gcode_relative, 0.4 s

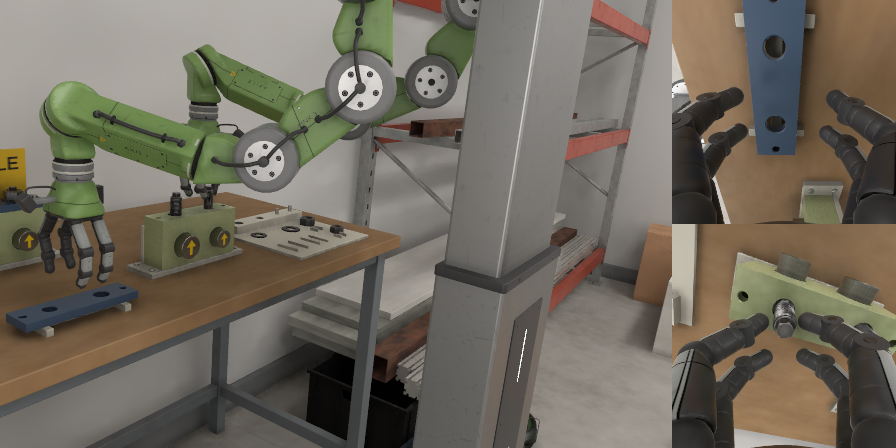R 528 62 143, 0 0 -100, -35 94 0, 24, tips 19 -20 147, 18 20 147, -18 19 146, -18 -19 146. L 436 414 68, 0 0 -100, 100 0 0, 70, tips 18 44 147, 18 -42 147, -18 -42 147, -18 43 147. Base. Camera -428 957 426, 54 -80 -25, -81 -58 9

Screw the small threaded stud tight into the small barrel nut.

T1 G91 G1 X-10.7 Y9.7 Z0.2 A-0.1 B0.3 C48.3 S23.9
T2 G91 G1 X0.0 Y0.0 Z0.0 A0.0 B0.0 C0.0 S70.3
